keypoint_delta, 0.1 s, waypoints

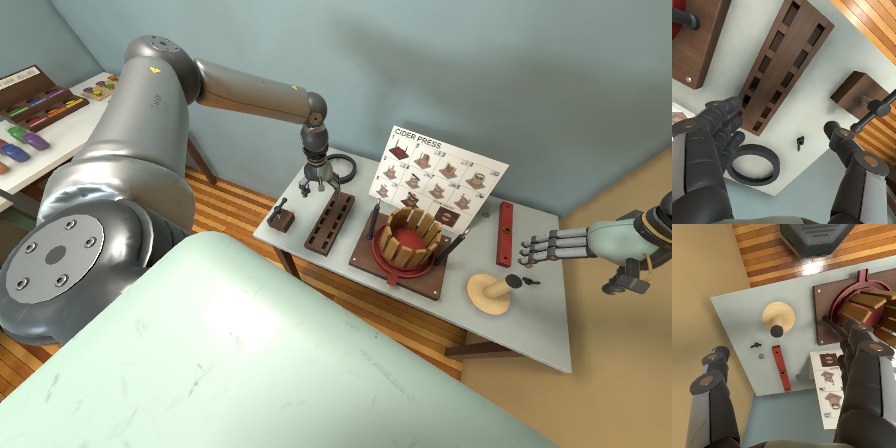R 465 429 163, -1 100 0, -85 0 52, 126, tips 0 -75 145, 23 74 147, 0 74 147, -23 74 147. L -55 622 524, 2 100 0, -100 2 -8, 96, tips 0 57 145, 23 -55 147, 0 -56 147, -23 -55 147. Base. Camera 800, 0 85 53, 100 0 0

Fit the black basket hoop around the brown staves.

R499501499502499500503500501i500500500m500500500r500500500 L495549508496499489501501517t500501499i500500500m500500500r500499500 B501499500
